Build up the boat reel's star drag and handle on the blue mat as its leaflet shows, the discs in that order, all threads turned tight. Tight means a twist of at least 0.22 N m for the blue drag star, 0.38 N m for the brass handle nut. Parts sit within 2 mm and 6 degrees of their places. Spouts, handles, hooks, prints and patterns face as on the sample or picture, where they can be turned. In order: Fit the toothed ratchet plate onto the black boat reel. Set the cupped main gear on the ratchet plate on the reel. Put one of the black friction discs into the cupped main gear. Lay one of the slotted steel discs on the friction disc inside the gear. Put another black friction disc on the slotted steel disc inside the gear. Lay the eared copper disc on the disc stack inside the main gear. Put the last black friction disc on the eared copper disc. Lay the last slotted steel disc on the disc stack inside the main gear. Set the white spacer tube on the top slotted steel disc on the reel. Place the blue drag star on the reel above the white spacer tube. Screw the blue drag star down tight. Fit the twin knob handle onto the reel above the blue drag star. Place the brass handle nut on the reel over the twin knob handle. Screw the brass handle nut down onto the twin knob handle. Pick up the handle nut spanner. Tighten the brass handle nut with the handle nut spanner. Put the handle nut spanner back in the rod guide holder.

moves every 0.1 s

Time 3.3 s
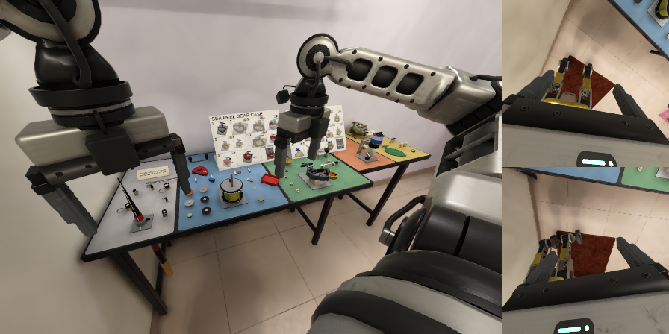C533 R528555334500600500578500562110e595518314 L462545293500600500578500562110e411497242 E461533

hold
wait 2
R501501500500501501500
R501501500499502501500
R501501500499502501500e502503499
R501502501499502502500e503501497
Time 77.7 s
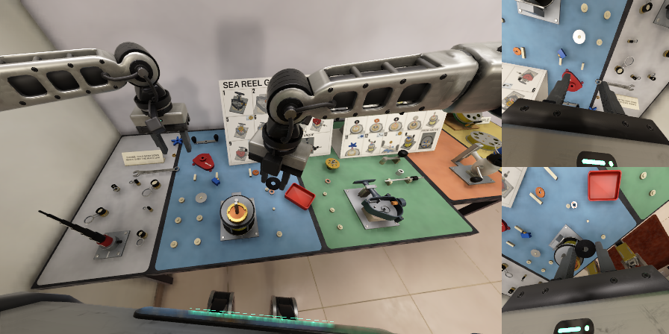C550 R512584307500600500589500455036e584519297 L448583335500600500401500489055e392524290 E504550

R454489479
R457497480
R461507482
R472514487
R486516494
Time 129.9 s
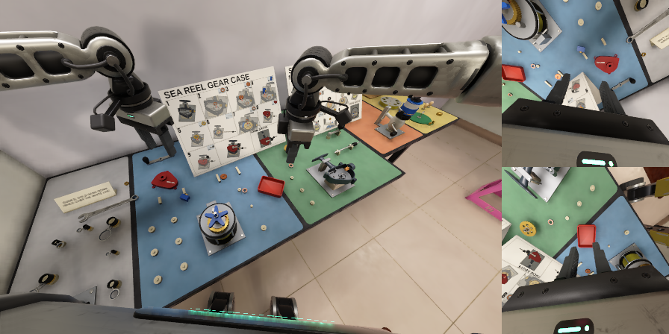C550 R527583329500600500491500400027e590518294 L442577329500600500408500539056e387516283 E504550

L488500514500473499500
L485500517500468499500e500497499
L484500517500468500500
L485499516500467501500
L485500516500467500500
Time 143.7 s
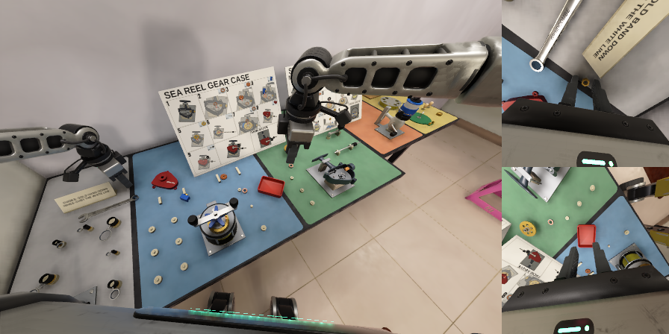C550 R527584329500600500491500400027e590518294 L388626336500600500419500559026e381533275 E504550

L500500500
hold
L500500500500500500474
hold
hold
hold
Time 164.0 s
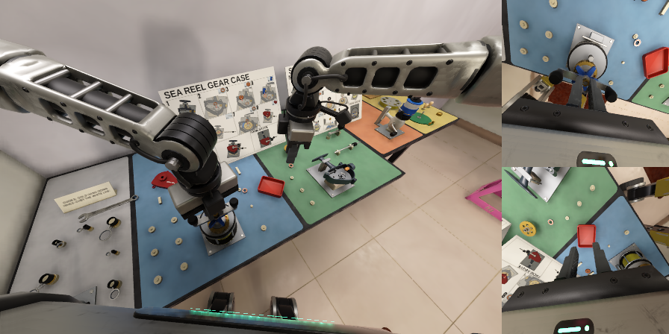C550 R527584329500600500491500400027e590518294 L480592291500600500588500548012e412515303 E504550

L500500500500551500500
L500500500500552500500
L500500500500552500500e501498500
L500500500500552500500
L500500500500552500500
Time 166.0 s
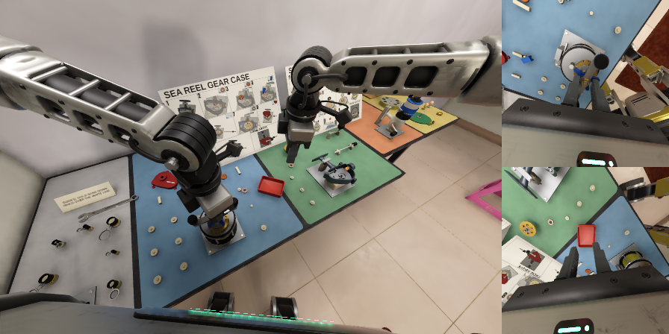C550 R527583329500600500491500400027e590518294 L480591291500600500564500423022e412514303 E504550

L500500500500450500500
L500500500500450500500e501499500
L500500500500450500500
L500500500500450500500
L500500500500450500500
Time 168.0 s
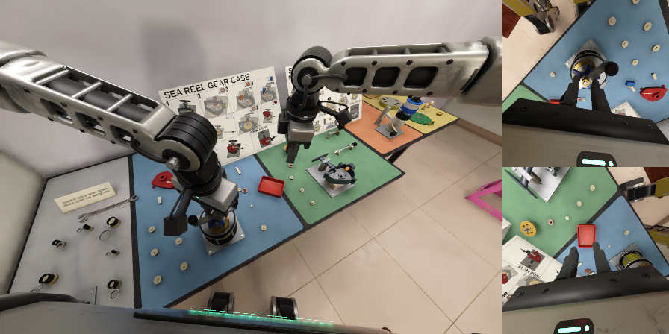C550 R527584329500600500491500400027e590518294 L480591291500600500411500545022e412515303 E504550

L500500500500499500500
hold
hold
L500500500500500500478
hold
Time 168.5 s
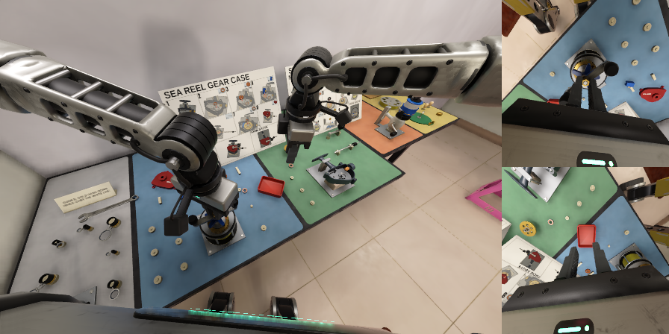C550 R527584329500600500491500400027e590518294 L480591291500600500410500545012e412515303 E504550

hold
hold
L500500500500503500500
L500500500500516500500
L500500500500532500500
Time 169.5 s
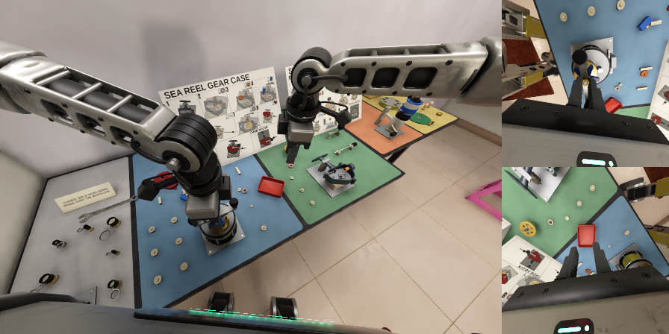C550 R527584329500600500491500400027e590518294 L480592291500600500503500600012e412515303 E504550

L500500500500555500500
L500500500500555500500
L500500500500554500500
L500500500500554500500e501496499
L500500500500555500500
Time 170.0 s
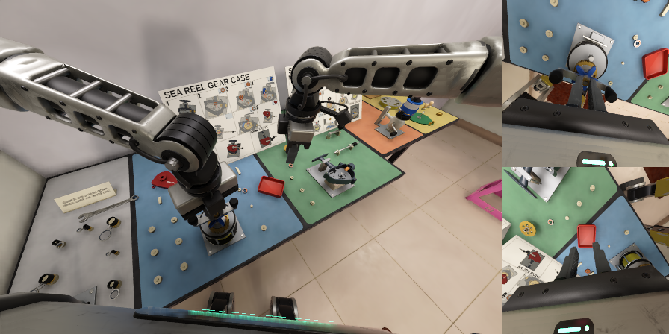C550 R527583329500600500491500400027e590518294 L480591291500600500588500548012e412514303 E504550

L500500500500555500500
L500500500500553500500
L500500500500547500500e501498500
L500500500500539500500
L500500500500523500500
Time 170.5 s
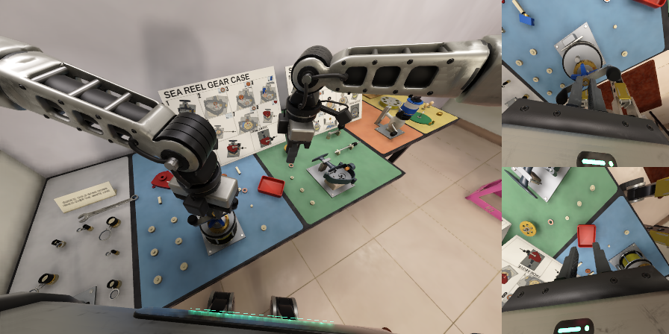C550 R527583329500600500491500400027e590518294 L480591291500600500594500467012e412514303 E504550

hold
hold
L500500500500502500500
hold
hold
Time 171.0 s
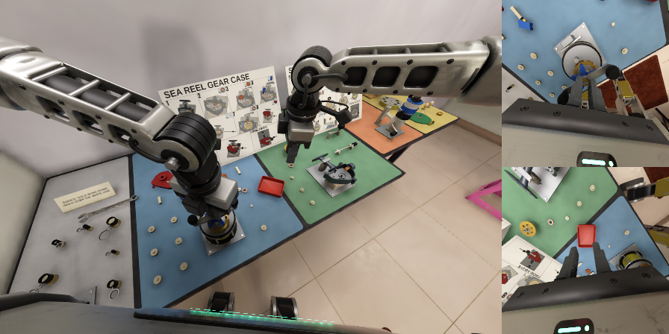C550 R527583329500600500491500400027e590518294 L480591291500600500593500464012e412514302 E504550

L500500500500501500516
hold
hold
hold
L500499500
L500493500500499500500
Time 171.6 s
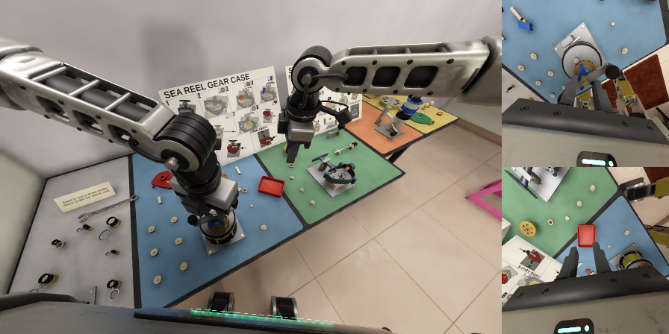C550 R527583329500600500491500400027e590518294 L480591291500600500593500463028e412514302 E504550

L499485502500497500500
L495474506500491500500
L491467510499483500500
L487472514499476500500
L485481517499471501500e483490486
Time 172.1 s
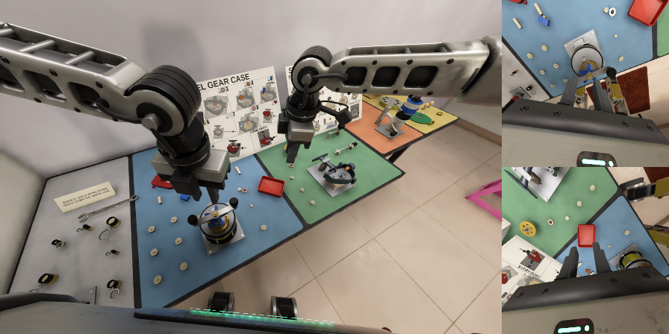C550 R527583329500600500491500400027e590518294 L477579294500600499598500481028e405508297 E504550

L484490518499468501500e486494488
L484495518499468500500e484498488
L484498518499469499500
L484501519499469500500
L484503519499469500500
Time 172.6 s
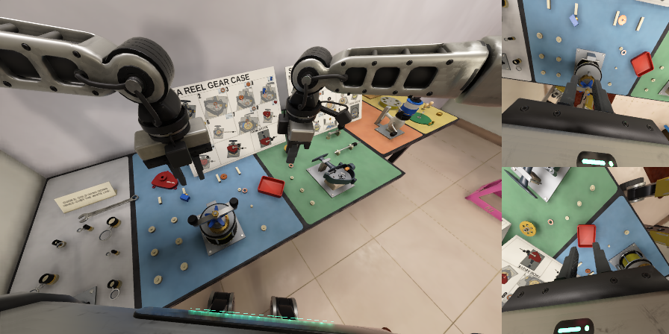C550 R527584329500600500491500400027e590518294 L467575305501600497589500545028e397508291 E504550

L484504518500469500500
L483505518500469500500
L484505518500469499500e492502492
L484504518500468499500
L484504518500468499500
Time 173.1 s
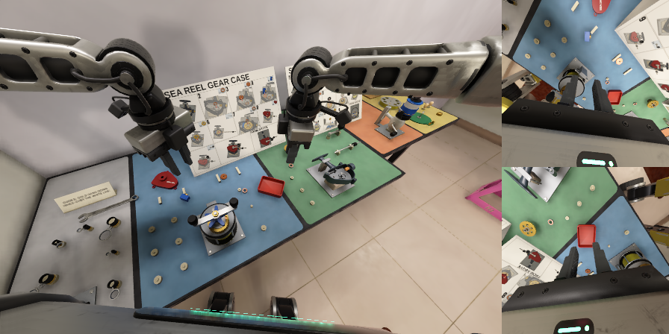C550 R527584329500600500491500400027e590518294 L458578315504600498547500588028e392510286 E504550

L484504518499469499500
L484504518500469499500
L484505517500469500500
L483505515500469499500e495501494
L483504514500469499500
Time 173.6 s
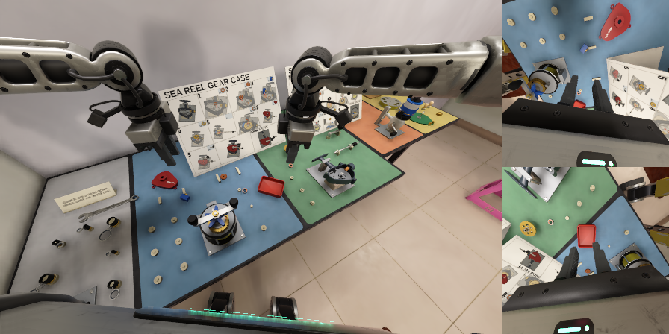C550 R527584329500600500491500400027e590518294 L449580325506600500489500599028e388512283 E504550

L483504512501469499500
L483505510501469499500
L482504509501468499500
L482504507500468500500
L483504505500471500500
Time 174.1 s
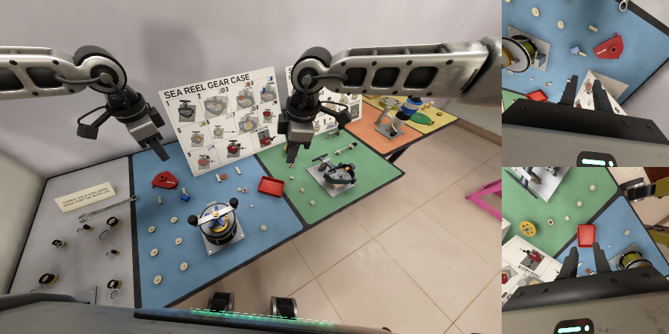C550 R527584329500600500491500400027e590518294 L440582330507600505439500579028e384515279 E504550

L489503503501482500500e496500494
Le499496497
hold
hold
hold
hold
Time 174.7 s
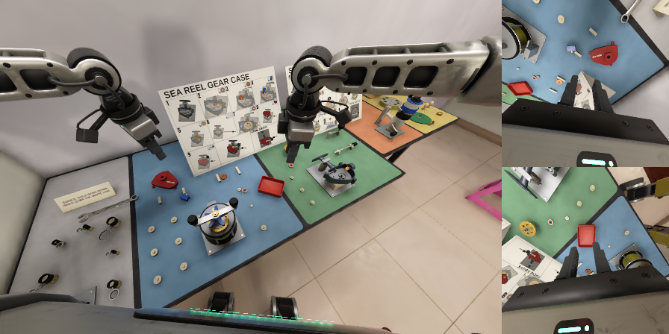C550 R527583329500600500491500400027e590518294 L437583331505600507423500564028e384514277 E504550

L492502500500487500500
L484504501500473499500
L480504500501468499500
L479504498501468500500
L479505496501469500500
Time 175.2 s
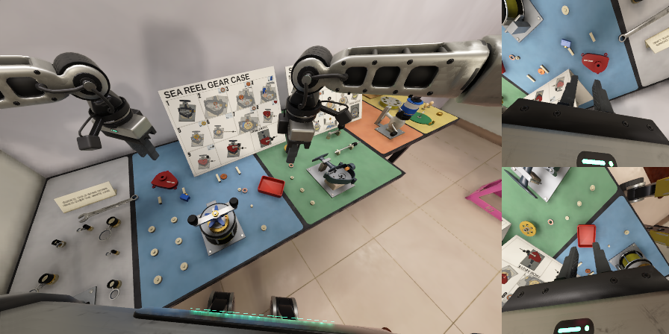C550 R527583329500600500491500400027e590518294 L429585331503599510403500525028e380516273 E504550

L480505495501469500500
L480505493501469500500
L479504491501468500500
L478504490501468501500
L478504489501469501500
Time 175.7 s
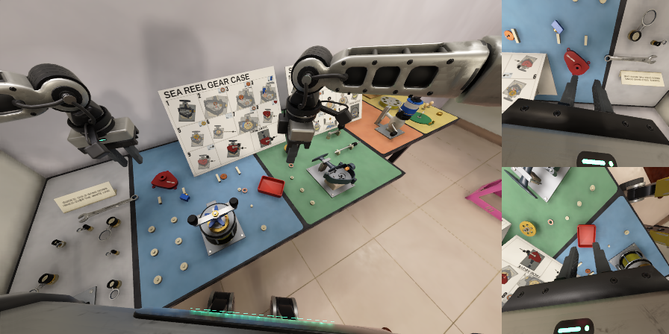C550 R527583329500600500491500400027e590518294 L417587327496599512406500466028e376521264 E504550

L478505489501469500500
L478505489500468500500
L478504490500468501500
L479504490501468501500
L479505489501469501500
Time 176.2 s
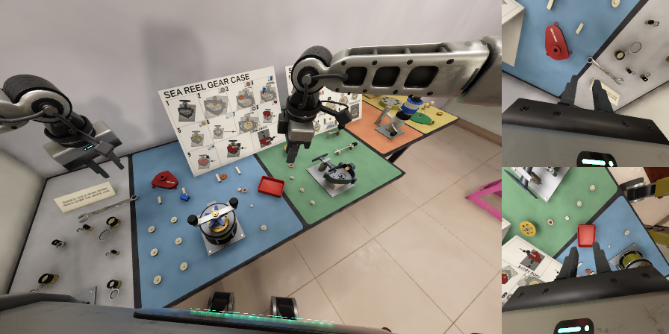C550 R527583329500600500491500400027e590518294 L405590321489599508442500419028e373525256 E504550

L478506489500469501500
L478507490500468501500
L478509490500468501500
L478513489500469501500
L479517489500469501500
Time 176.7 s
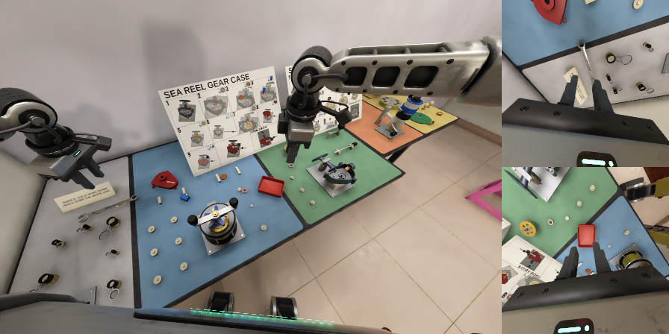C550 R527583329500600500491500400027e590518294 L393595315485599500498500400028e371528250 E504550

L479525489500469501500
L480532490499471501500
L484538492499478501500
L490540495500486501500
L495532498500493501500
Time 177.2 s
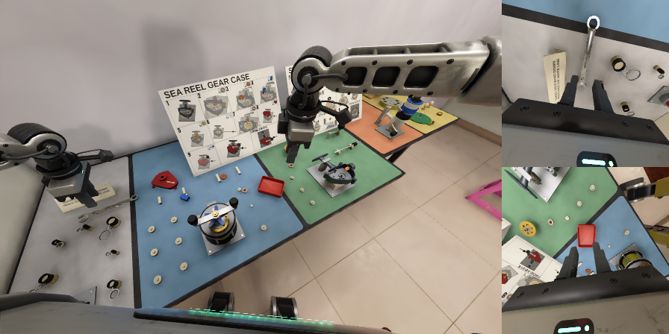C550 R527583329500600500491500400027e590518294 L383613310484598492543500410028e372529252 E504550

L499521500500497500500
L501510500
hold
hold
hold
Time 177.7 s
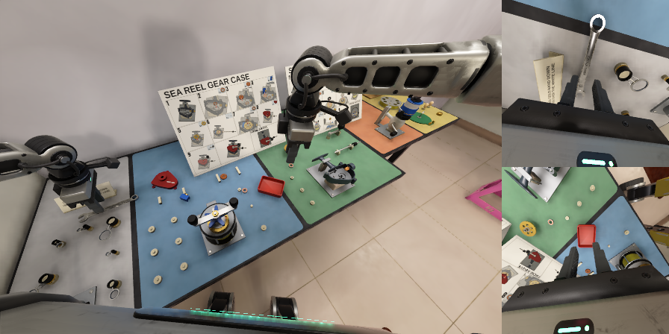C550 R527583329500600500491500400027e590518294 L383618310485598492546500411028e372530255 E504550

L499501500500500502500
L498503501499499503500
L497505501498499503500
L497507501498499504500
L499509500499499503500e503504507
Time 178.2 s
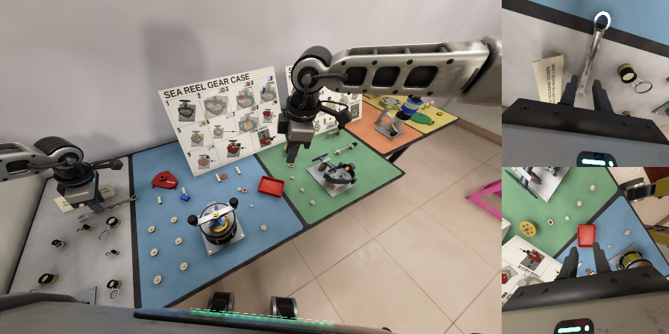C550 R527583329500600500491500400027e590518294 L382620310481598490547500412028e373530258 E504550

L500510500
L500510500
L500508500
L500505500
hold
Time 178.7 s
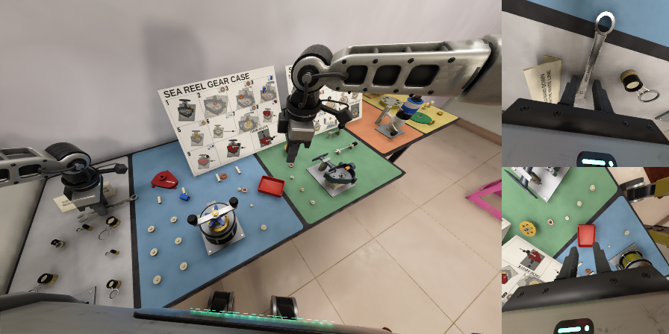C550 R527583329500600500491500400027e590518294 L382625310479597489547500412028e374531260 E504550

L500500500
hold
L500500500500500500472
hold
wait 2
L500499500
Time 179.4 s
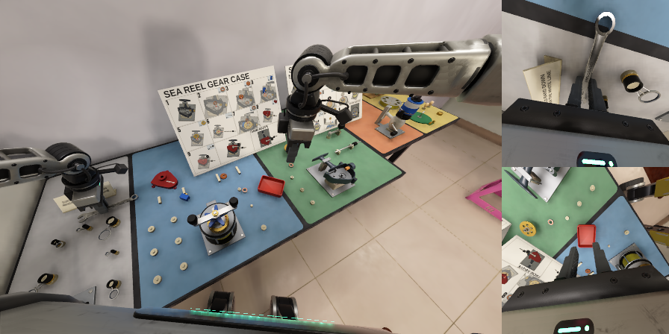C550 R527583329500600500491500400027e590518294 L382625310479597489547500412013e374531260 E504550

L500492500
L502484501500503500500
L507472501500510500500
L512463502500518500500
L516464503500526500500
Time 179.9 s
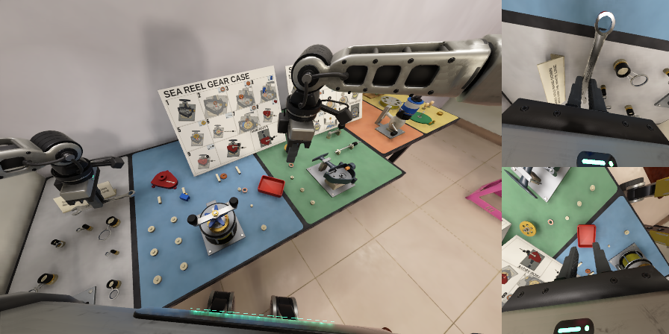C550 R527583329500600500491500400027e590518294 L385613311478597493534501406013e372529254 E504550

L519471504499530500500
L520477505499532500500
L520482505500532499500
L521485504500532499500
L521487504500532499500
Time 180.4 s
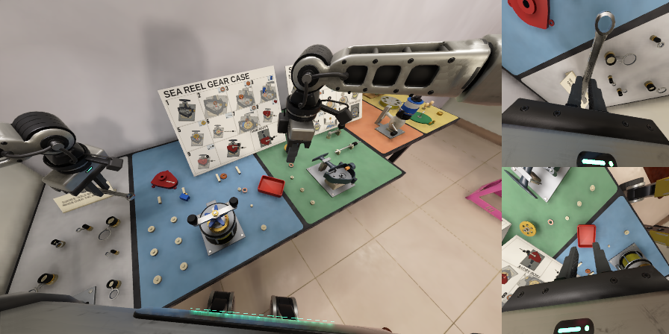C550 R527583329500600500491500400027e590518294 L396601313478597506474500403013e372529251 E504550

L520488504500532500500
L520490504500532500500
L521491505499532499500
L521491504499532499500
L521490504500532500500
